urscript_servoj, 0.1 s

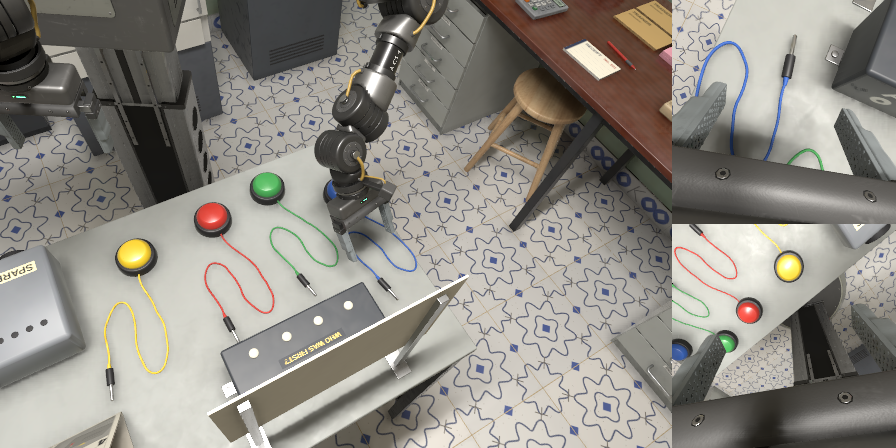R joints 117 -10 -94 119 -69 19 -138, 312 52 414, 0 0 -100, 0 -100 0, 110. L joints -43 57 -5 121 1 -59 88, 281 530 101, 43 37 -83, 65 -76 0, 95. Torso joints 915. Camera 758 385 965, -51 7 -86, 1 100 8
servoj([2.0427, -0.1788, -1.6402, 2.0856, -1.1994, 0.3247, -2.4030]) # right
rq_move(0) # right
servoj([-0.7438, 0.9915, -0.0913, 2.1033, 0.0255, -1.0377, 1.5436]) # left
rq_move(35) # left
set_torso([0.915])

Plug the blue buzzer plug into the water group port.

servoj([2.0444, -0.1777, -1.6375, 2.0891, -1.1995, 0.3262, -2.3999]) # right
servoj([-0.6116, 0.9451, -0.1496, 1.9599, -0.0179, -0.9740, 1.5227]) # left
rq_move(128) # left
set_torso([0.914])
